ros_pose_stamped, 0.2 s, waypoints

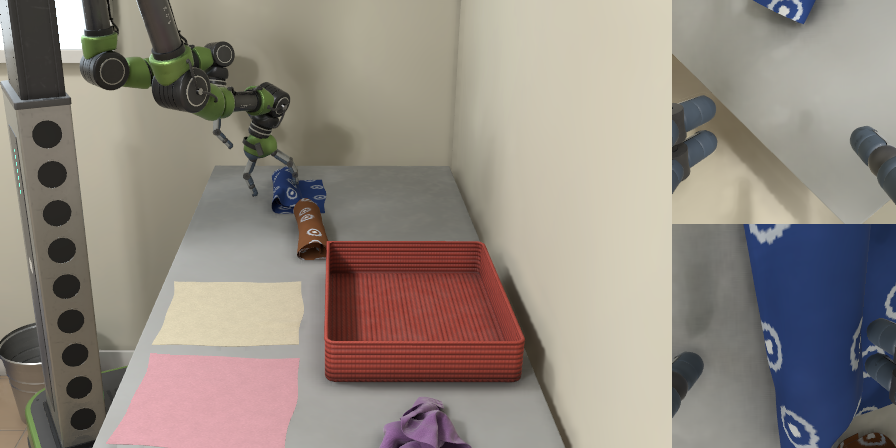R 468 0 842, 28 -13 -95, 86 -40 31, 99, tips 0 -59 145, 12 57 147, -12 58 146. L 469 236 925, 47 -24 -85, -88 -7 -47, 82, tips 0 50 146, 12 -49 147, -12 -49 147. Base. Camera -360 -2001 1587, 42 83 -37, 89 -45 0
right_pose: {position: {x: 0.4678, y: -0.0002, z: 0.8420}, orientation: {x: 0.831, y: 0.534, z: 0.086, w: 0.131}}
right_gripper: {position: 0.0993}
right_thumb: {thumb_x: 0.0000, thumb_y: -0.0589, thumb_z: 0.1452}
right_index: {index_x: 0.0115, index_y: 0.0572, index_z: 0.1466}
right_middle: {middle_x: -0.0115, middle_y: 0.0578, middle_z: 0.1465}
left_pose: {position: {x: 0.4689, y: 0.2362, z: 0.9251}, orientation: {x: -0.684, y: 0.676, z: -0.261, w: 0.084}}
left_gripper: {position: 0.0816}
left_thumb: {thumb_x: 0.0000, thumb_y: 0.0499, thumb_z: 0.1457}
left_index: {index_x: 0.0115, index_y: -0.0487, index_z: 0.1468}
left_middle: {middle_x: -0.0115, middle_y: -0.0488, middle_z: 0.1467}
base: {forward: 0.0000, left: 0.0000, turn_left: 0.000}

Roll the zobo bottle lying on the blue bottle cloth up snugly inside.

right_pose: {position: {x: 0.4687, y: 0.0002, z: 0.8434}, orientation: {x: 0.831, y: 0.533, z: 0.086, w: 0.131}}
right_thumb: {thumb_x: 0.0000, thumb_y: -0.0590, thumb_z: 0.1451}
right_index: {index_x: 0.0115, index_y: 0.0573, index_z: 0.1464}
right_middle: {middle_x: -0.0115, middle_y: 0.0579, middle_z: 0.1463}
left_pose: {position: {x: 0.4692, y: 0.2363, z: 0.9249}, orientation: {x: -0.684, y: 0.676, z: -0.261, w: 0.084}}
left_gripper: {position: 0.0818}
left_thumb: {thumb_x: 0.0000, thumb_y: 0.0502, thumb_z: 0.1457}
left_index: {index_x: 0.0115, index_y: -0.0491, index_z: 0.1468}
left_middle: {middle_x: -0.0115, middle_y: -0.0489, middle_z: 0.1466}
base: {forward: -0.0001, left: -0.0001, turn_left: 0.000}
